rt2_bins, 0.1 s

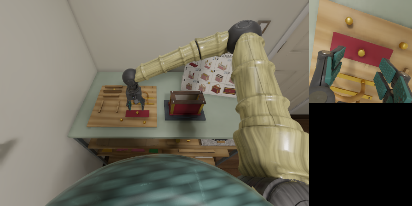R 629 16 91, -1 0 -100, 17 99 0, 69. Base. Head -10 51. Camera 125 -14 728, 62 -11 -78, -17 -99 0

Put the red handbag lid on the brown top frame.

0 126 128 122 128 128 128 173 128 128 128 128 128
